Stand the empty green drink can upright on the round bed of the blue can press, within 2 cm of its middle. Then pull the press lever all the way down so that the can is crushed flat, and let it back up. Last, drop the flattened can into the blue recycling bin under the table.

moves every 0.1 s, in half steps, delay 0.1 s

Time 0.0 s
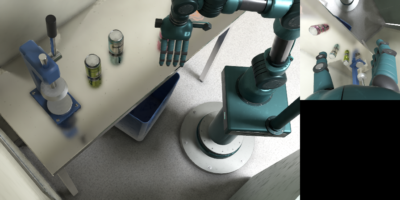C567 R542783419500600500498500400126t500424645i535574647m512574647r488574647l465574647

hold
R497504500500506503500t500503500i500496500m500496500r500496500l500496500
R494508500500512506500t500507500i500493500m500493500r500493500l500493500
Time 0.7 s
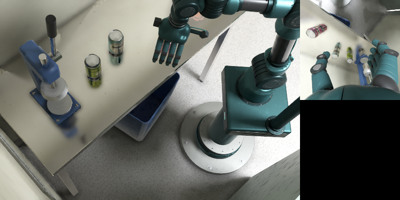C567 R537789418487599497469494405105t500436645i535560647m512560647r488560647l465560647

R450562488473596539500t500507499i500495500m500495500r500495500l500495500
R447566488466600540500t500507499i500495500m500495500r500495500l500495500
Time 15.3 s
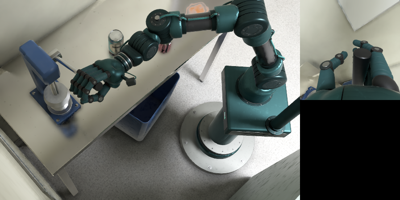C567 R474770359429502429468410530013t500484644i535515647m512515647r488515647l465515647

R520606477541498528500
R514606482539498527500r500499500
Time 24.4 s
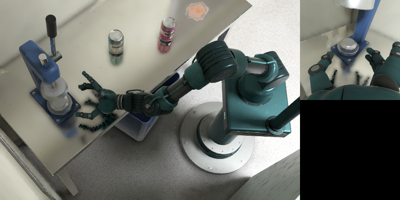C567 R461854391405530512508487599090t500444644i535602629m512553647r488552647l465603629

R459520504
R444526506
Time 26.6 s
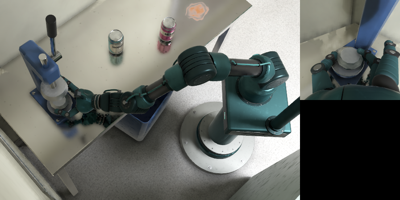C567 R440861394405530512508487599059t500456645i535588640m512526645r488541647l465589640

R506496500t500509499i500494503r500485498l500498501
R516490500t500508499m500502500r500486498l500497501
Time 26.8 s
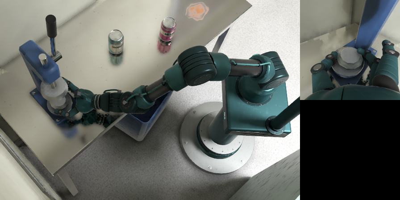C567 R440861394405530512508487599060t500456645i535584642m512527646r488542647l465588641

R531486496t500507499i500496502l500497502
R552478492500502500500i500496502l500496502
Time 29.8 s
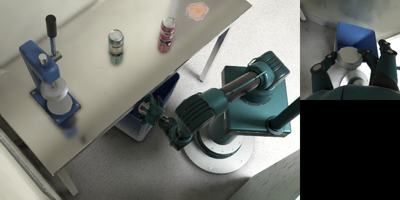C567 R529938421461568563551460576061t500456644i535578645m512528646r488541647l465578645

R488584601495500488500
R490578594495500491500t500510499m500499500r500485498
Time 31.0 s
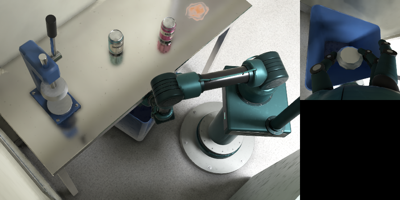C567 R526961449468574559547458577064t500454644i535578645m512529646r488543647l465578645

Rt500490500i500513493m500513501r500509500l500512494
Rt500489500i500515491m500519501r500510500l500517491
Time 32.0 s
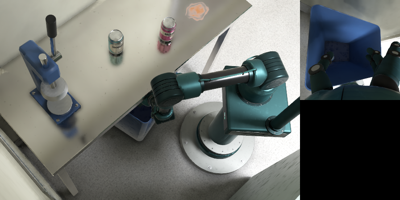C567 R526961449468574559547458577091t500444645i535602630m512553647r488555647l465598633

Rl500502498
hold
R502498499t500497500m500503500r500502500
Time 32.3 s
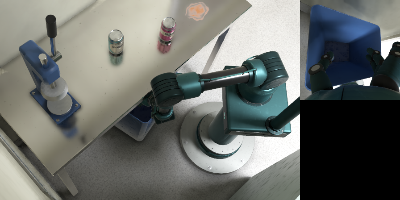C567 R526961449468574559547458577092t500444645i535603629m512554647r488555647l465597634

R501494492t500494500m500506500r500505500l500502498
R501486483501500502500t500491500m500509500r500509500
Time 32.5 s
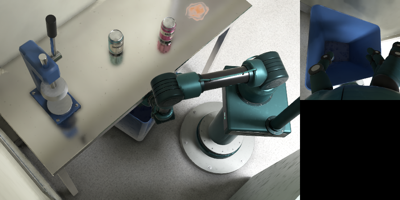C567 R527961449468574559547458578095t500442645i535603629m512556647r488556647l465596635

R502472466503500503500t500489500m500511500r500511500l500504497
R505458451503500503500t500490500m500511499r500511499
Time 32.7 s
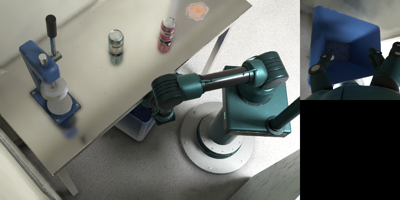C567 R527959446467573560548458577107t500437645i535603629m512563647r488563647l465595635

R507444432502500506500t500490500m500511499r500511499
R509436423504500507500t500493501m500508500l500504497
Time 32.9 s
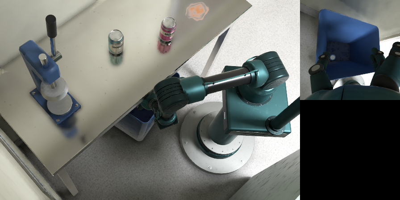C567 R527953439466572561549458577120t500431645i535603629m512569646r488570647l465599633

R509440425504500507500l500504496
R506450437502500506500t500495499l500503497
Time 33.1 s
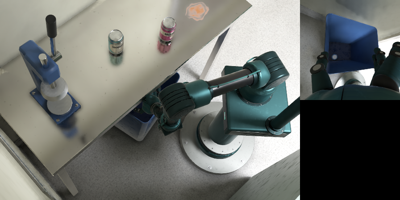C567 R528947432464570561550459576126t500427645i535603629m512574646r488574646l465600631

R504464456
R503478473501500502500t500497499
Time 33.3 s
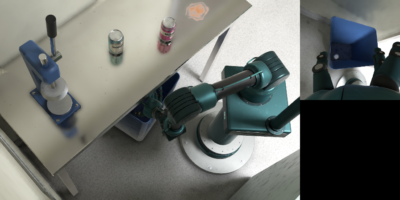C567 R528943427463569562550459576126t500426645i535603629m512574647r488574646l465602629

hold
R500498497
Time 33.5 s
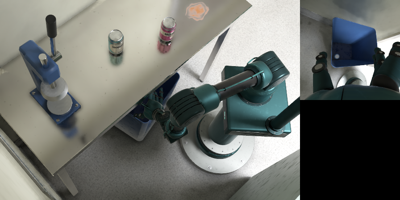C567 R529941425462569562550459576126t500424644i535603629m512574647r488574646l465602629

hold
hold
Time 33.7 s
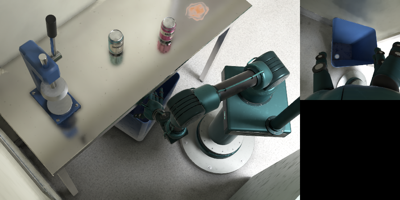C567 R529941425462569562550459576126t500424644i535603629m512574647r488574646l465602629

hold
hold
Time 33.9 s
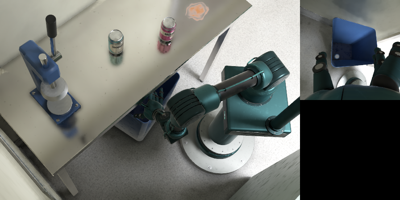C567 R529941425462569562550459576126t500424644i535603629m512574647r488574646l465602629

hold
hold
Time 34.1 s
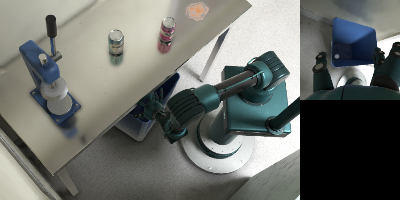C567 R529941425462569562550459576126t500424644i535603629m512574647r488574646l465602629

hold
hold
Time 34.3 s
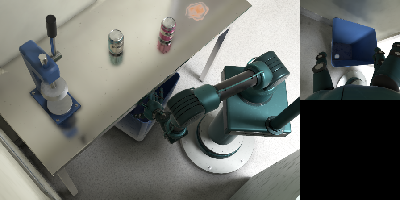C567 R529941425462569562550459576126t500424644i535603629m512574647r488574646l465602629

done
